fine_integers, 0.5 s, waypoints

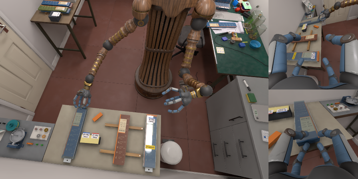R 774 -753 45, 86 -25 -44, -50 -59 -64, 49, tips 0 -35 179, 35 0 179, 0 34 178, -34 0 178. L 742 16 295, 23 -87 -43, -83 -41 39, 120, tips 0 70 179, 69 0 179, 0 -69 179, -69 0 179. Base. Camera 1120 -207 1262, -43 -4 -90, -10 100 0
77363,-75284,4476,-21140,12613,-14878,4895,0,-3458,17869,3471,-23,17865,19,3397,17820,-3397,49,17844,74217,1601,29528,19270,-8977,8622,11974,0,6998,17917,6939,1,17903,0,-6936,17903,-6940,2,17902,0,0,0

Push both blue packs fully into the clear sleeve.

78152,-75276,4542,-21123,12629,-14940,4911,0,-3493,17795,3488,7,17781,19,3497,17920,-3431,49,17861,74189,1582,29548,19256,-8975,8624,12081,0,6997,17923,7020,1,17904,1,-7022,17903,-7024,2,17902,-46,-6,5
